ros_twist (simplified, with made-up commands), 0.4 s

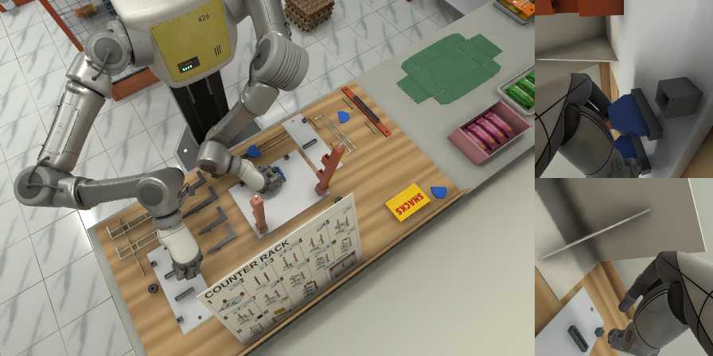R 661 -347 938, 20 -46 -86, 97 19 13, 13, tips 15 30 134, 17 72 136, 7 47 80, -11 43 71. L 538 20 826, 3 83 -56, -100 0 -5, 21, tips 14 -21 134, 17 -69 135, 7 -49 67, -11 -47 60. Base. Camera 839 -190 1701, -33 19 -92, 54 84 -2

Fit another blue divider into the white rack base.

right_twist: {linear: {x: 0.000, y: 0.000, z: 0.000}, angular: {x: 0.00, y: 0.00, z: 0.00}}
right_gripper: {position: 0.013}
right_thumb: {thumb_x: 0.000, thumb_y: 0.000, thumb_z: 0.000}
right_index: {index_x: 0.000, index_y: 0.000, index_z: 0.000}
right_middle: {middle_x: 0.000, middle_y: 0.000, middle_z: 0.000}
right_ring: {ring_x: 0.000, ring_y: 0.000, ring_z: 0.000}
left_twist: {linear: {x: 0.000, y: -0.001, z: 0.010}, angular: {x: 0.00, y: 0.00, z: 0.00}}
left_gripper: {position: 0.006}
left_thumb: {thumb_x: 0.003, thumb_y: -0.017, thumb_z: -0.006}
left_index: {index_x: 0.004, index_y: 0.016, index_z: -0.009}
left_middle: {middle_x: 0.000, middle_y: 0.000, middle_z: 0.000}
left_ring: {ring_x: 0.000, ring_y: 0.000, ring_z: 0.000}
cmd_vel: {linear: {x: 0.000, y: 0.000}, angular: {z: 0.000}}
